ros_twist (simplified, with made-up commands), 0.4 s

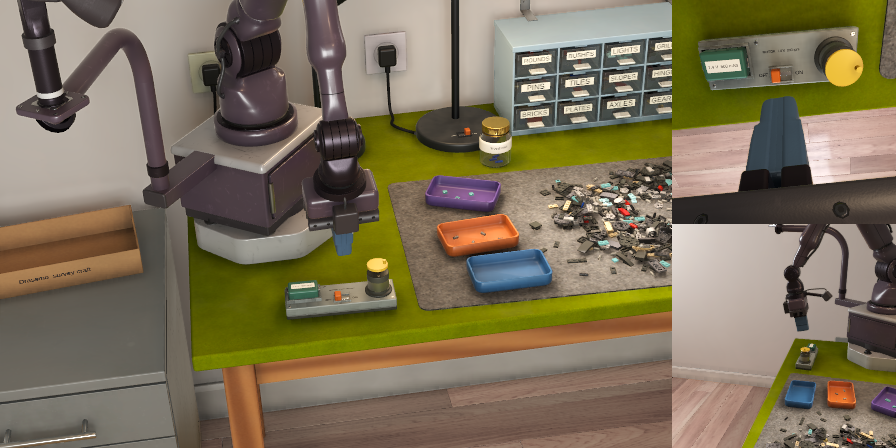R 237 -163 826, -13 17 -98, 78 63 1, 0. Camera 903 -1288 1651, -44 73 -52, 87 48 -6

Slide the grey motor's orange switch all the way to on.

twist: {linear: {x: -0.010, y: -0.006, z: -0.058}, angular: {x: 0.02, y: 0.04, z: -0.16}}
gripper: {position: 0.000}
